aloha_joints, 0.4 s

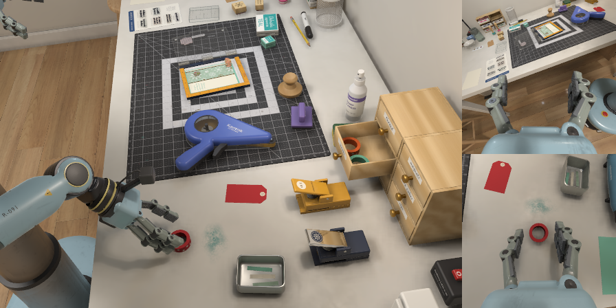R joints -43 9 120 -34 -60 -118, 202 -395 43, 38 -53 -76, -70 -70 14, 59. L joints -8 45 90 -70 56 -98, 440 334 172, 50 -75 -43, -87 -44 -23, 104. Torso joints 543. Camera -39 -808 767, 48 46 -75, 62 -78 -8
[-0.144, 0.787, 1.570, -1.216, 0.975, -1.717, 1.00, -0.742, 0.155, 2.101, -0.586, -1.044, -2.061, 0.57, 0.543]

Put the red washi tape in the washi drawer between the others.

[-0.145, 0.788, 1.570, -1.215, 0.975, -1.718, 1.00, -0.717, 0.161, 2.022, -0.598, -0.998, -2.026, 0.52, 0.543]
